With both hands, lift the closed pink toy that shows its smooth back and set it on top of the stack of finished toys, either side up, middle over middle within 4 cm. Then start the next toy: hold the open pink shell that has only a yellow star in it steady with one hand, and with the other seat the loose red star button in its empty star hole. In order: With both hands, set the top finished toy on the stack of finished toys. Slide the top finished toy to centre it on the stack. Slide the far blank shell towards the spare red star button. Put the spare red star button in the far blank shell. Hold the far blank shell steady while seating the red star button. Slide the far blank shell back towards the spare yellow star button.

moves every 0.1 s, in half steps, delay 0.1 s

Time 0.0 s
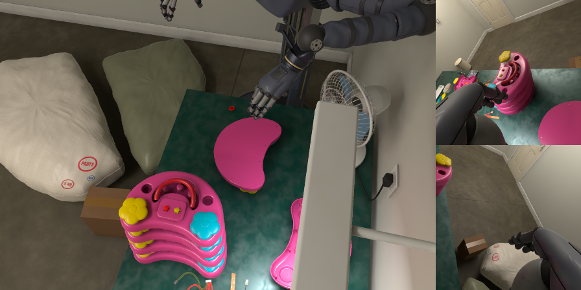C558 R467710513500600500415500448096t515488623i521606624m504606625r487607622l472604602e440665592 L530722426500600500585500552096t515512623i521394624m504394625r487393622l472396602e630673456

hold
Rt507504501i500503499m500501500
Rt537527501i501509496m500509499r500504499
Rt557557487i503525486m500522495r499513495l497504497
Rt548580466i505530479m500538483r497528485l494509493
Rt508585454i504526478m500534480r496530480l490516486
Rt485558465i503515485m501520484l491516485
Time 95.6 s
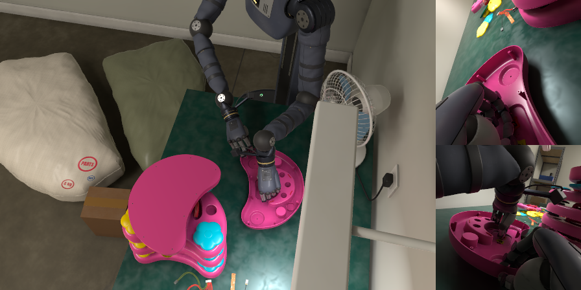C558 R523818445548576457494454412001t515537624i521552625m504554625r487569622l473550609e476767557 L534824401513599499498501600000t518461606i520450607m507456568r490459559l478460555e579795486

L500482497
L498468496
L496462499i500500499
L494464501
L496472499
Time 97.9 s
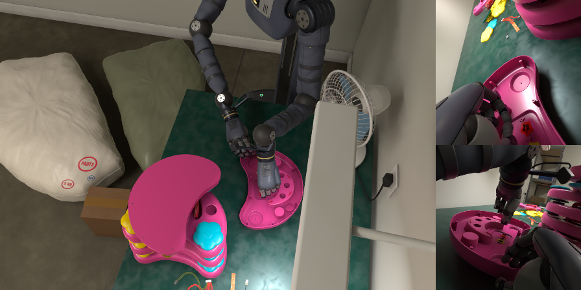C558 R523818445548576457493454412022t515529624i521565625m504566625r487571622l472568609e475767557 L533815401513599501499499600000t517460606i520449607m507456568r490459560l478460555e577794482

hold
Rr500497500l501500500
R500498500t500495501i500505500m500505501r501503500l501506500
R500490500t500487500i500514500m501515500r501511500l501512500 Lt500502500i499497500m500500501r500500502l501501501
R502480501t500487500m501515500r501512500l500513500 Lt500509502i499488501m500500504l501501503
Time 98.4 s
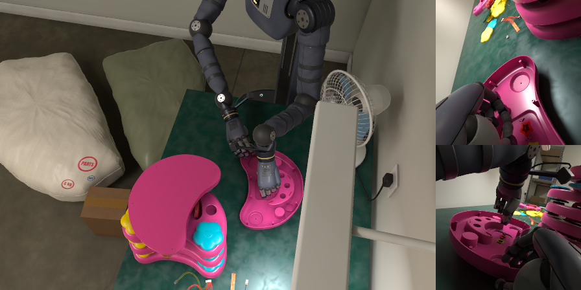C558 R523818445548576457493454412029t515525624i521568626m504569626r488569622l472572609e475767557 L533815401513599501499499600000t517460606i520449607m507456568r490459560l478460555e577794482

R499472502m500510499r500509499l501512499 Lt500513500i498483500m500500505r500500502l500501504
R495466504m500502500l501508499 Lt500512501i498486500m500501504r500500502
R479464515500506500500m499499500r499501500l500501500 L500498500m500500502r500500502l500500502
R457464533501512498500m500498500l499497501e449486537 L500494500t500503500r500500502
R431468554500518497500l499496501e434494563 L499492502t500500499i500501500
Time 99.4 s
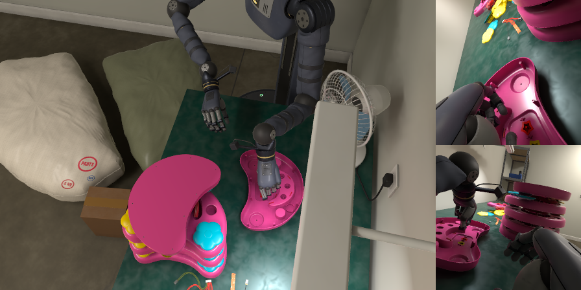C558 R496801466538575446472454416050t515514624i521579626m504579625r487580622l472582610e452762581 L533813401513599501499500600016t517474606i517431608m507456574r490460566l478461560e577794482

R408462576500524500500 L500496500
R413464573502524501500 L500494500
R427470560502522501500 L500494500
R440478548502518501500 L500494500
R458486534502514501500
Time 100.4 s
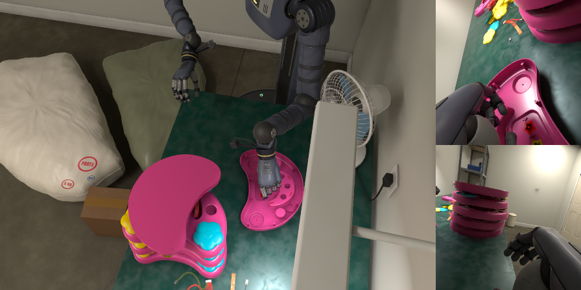C558 R467790489520577439450454426050t515514624i521579626m504579625r487580622l472582610e442755611 L533811401513599501499499600015t517474606i517431608m507456574r490460566l478461560e576793481

hold
L501496498
L502488494499502502500
L503478485498502503500e490496497
L507466480496502505500e477496498
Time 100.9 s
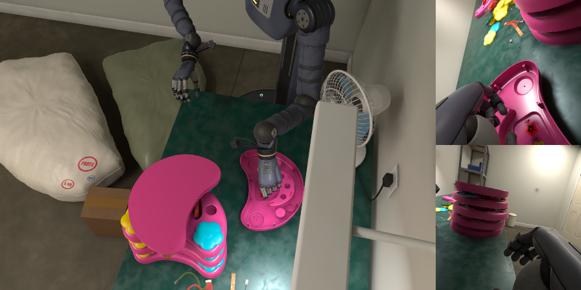C558 R467790489520577439450454426050t515514624i521579626m504579625r487580622l472582610e442755611 L534809400512599500499500600015t517474606i517431608m507456574r490460566l478461560e576793480

L510454475495502504500e469498495
L516444472494504505500e465496490
L522438469494504505500e460492491
L532432469494504505500e454490489
L541430471493504507500e448488487
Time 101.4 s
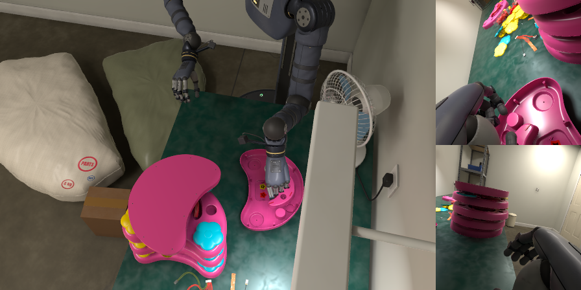C558 R467790489520577439450454426050t515514624i521579626m504579625r487580622l472582610e442755611 L538795392507600495502505600015t517474606i517431608m507456574r490460566l478461560e568792479

L548432475493504507500e442484488
L556438481491504506500e437478489
L564446487492504504500e434474489
L570460496495504504500e431470487
L571474504496506505500e428464487
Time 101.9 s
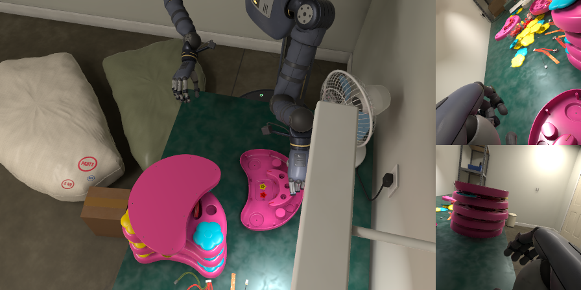C558 R467790489520577439450454426050t515514624i521579626m504579625r487580622l472582610e442755611 L553778386500599488506512599015t517474606i517431608m507456574r490460566l478461560e552787475

L569490513498506503500e427458489
L565506523498506503500e427450489
L559520528499508502500e425442488
L548534530500508497500e426432486
L536548529502510494500e428424487
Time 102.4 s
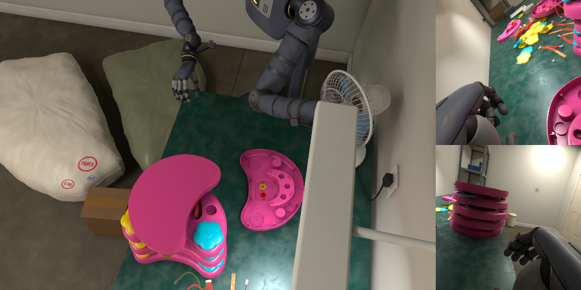C558 R467790489520577439450454426050t515514624i521579626m504579625r487580622l472582610e442755611 L570779392495599486511515598015t517474606i517431608m507456574r490460566l478461560e532774472

L522558528504510491500e433416486
L507566527505512486500e438406487
L490570527506516485500e445400487
L470568528509520484500e455400490
L453564530512526484500e462402495
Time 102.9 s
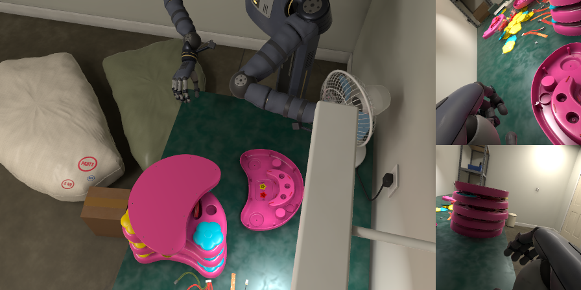C558 R467790489520577439450454426050t515514624i521579626m504579625r487580622l472582610e442755611 L572796399503599490524509597015t517474606i517431608m507456574r490460566l478461560e515751468

L437556533512530484500e467396498
L423548535511534485500e474400501
L411538537509538487500e482404504
Re500500500 L407528536508542489500e488408506
L405516535507542490500e495414506
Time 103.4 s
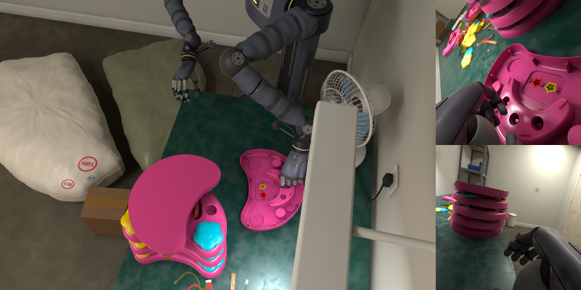C558 R467790489520577439450454426050t515514624i521579626m504579625r487580622l472582610e442755611 L552810409514599496553496585015t517474606i517431608m507456574r490460566l478461560e507724467

L407508533504542491500e497422510
L410500531502540494500e498430513
L418494527501536496500e502438511
L428490524500532497500e506446509
L440488521497528498500e507454507
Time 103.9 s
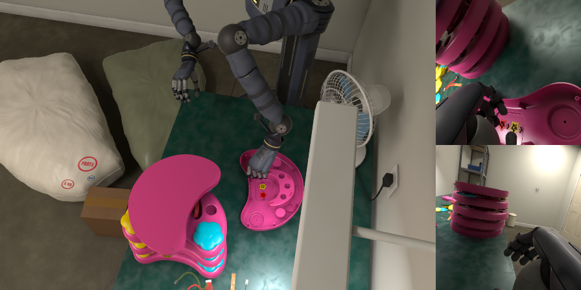C558 R467790489520577439450454426050t515514624i521579626m504579625r487580622l472582610e442755611 L528811417519598493580489560015t517474606i517431608m507456574r490460566l478461560e506704470

L451488516497524498500e507462507
L463490513498518499500e503476507
L477494508500510500500e503486502
L490498503500504500500e503492500
hold
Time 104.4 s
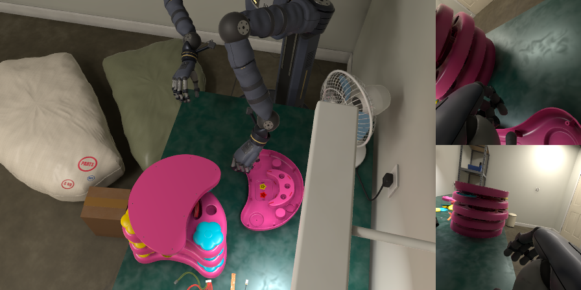C558 R467790489520577439450454426050t515514624i521579626m504579625r487580622l472582610e442755611 L518809421518597487588489545015t517474606i517431608m507456574r490460566l478461560e507695473

hold
hold
L499512502
L499528502
L499540502
R500500500 L497546500e495544489
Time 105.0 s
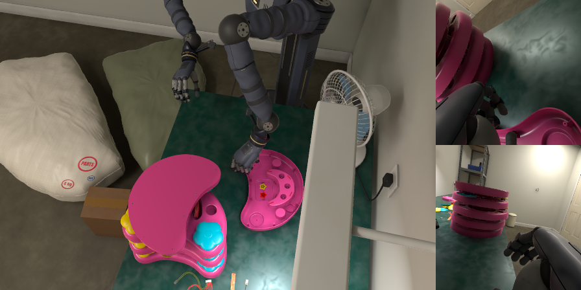C558 R467790489520577439450454426050t515514624i521579626m504579625r487580622l472582610e442755611 L518811421518597488588489545015t517474606i517431608m507456574r490460566l478461560e506698472

L497544500e498538489
L500536500e499532492
L502526501
L500518500
hold
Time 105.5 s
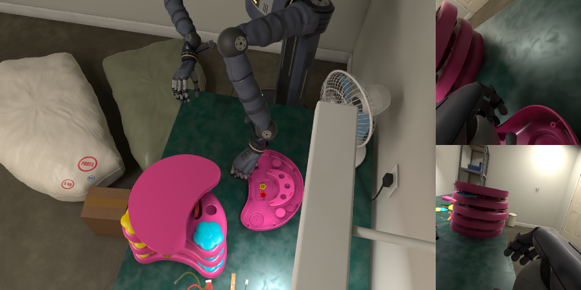C558 R467790489520577439450454426050t515514624i521579626m504579625r487580622l472582610e442755611 L518822421518598488588489545015t517474606i517431608m507456574r490460566l478461560e505707470

L500502500
hold
Lm499500501
Lt500496500i500504500
Li501505500m500500501
Lt500496500i501505500
Li501505500
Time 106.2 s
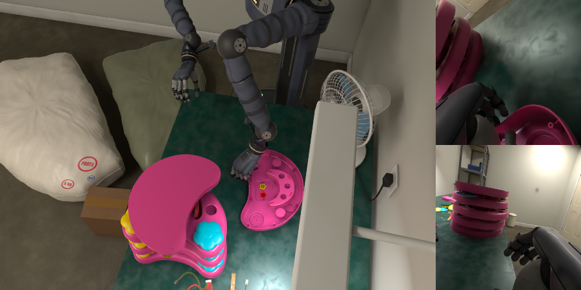C558 R467790489520577439450454426050t515514624i521579626m504579625r487580622l472582610e442755611 L517823421518597487588489545010t517471606i518435608m506456574r490460566l478461560e505708470

Lt500498500i500505500
Lt500498500i500505500
Lt500497500i500505500
Lt500497500i501505500
Lt500497500i501505500
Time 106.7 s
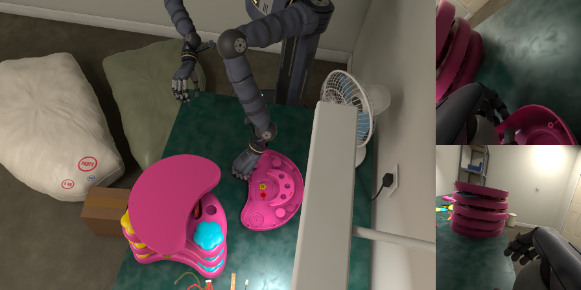C558 R467790489520577439450454426050t515514624i521579626m504579625r487580622l472582610e442755611 L517823421518598487588489545003t517467606i518443608m506456574r490460566l478461560e505708470

Lt500497500i501505500
Lt500497500
Lt500497500
Lt500500499i500502499
Lt501497498i501505497m500500499r500500499l501500499
Lt501493496i501508495m500500497r500500497l501500497
Lt501492496i501508495m500500497
Lt501490495i502509494m500500497r500500497l501500497
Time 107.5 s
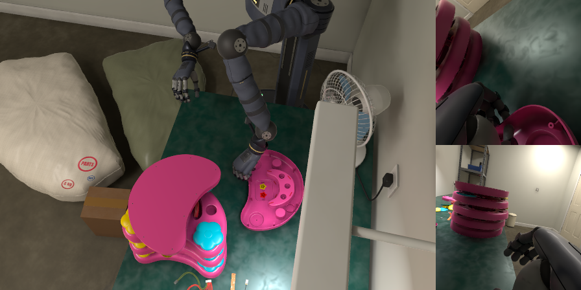C558 R467790489520577439450454426050t515514624i521579626m504579625r487580622l472582610e442755611 L517823421518598488588489545000t517464606i519449608m506456572r490460564l479461558e505708470

Lm500500497r500500497
Lm500500497r500500497l500500498
Lm500500497r500500497l500500498
hold
Lm500500497r500499497l500499498
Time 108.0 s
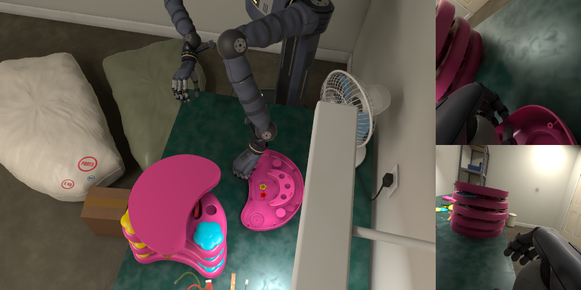C558 R467790489520577439450454426050t515514624i521579626m504579625r487580622l472582610e442755611 L517823421518598488588489545000t517464606i519449608m507456567r490460559l479461554e505708470

L506500495
L512500487500504500500m500500497l500499498e500514497
L519500477500506500500e501524496
L525500469499506502500m500499498r499499499l500499499
L535500459500508500500
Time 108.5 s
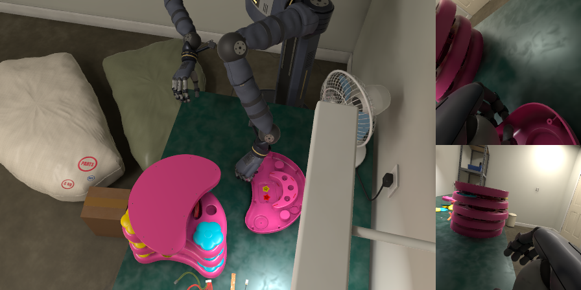C558 R467790489520577439450454426050t515514624i521579626m504579625r487580622l472582610e442755611 L520823417518598487590489543000t517464606i519449608m507456563r490459557l478459551e506711469

L538500451500510500500
L542500449500510500500r500498499e537512453
L542500449500512500500
L542500449500512500500
Re500498500 L543500447499510502500e530532470
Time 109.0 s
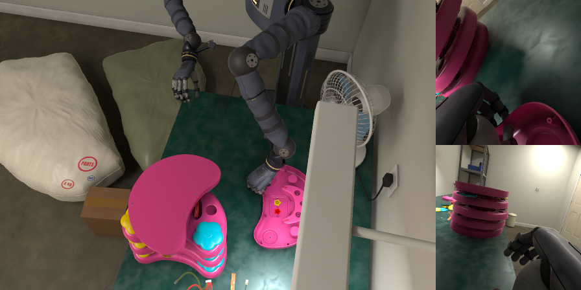C558 R467790489520577439450454426050t515514624i521579626m504579625r487580622l472582610e442755611 L531823404517598486593489534000t517464606i519449608m507455562r490457556l478459551e514715459

L543500447499510502500e522548479
L542500449500510500500e522556484
L541500451500510500500e532546476
L539500449500510500500e543530467
L542500449497512500500
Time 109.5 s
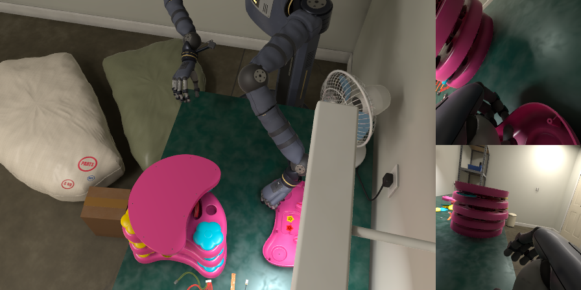C558 R467790489520577439450454426050t515514624i521579626m504579625r487580622l472582610e442755611 L542823390515598484596489525000t517464606i519449608m507455562r490457556l478459551e521726452

L542500449497512500500
L541500451500510500500
L537500455500508500500
L531500463500508500500
L524500470500506500500e542510479
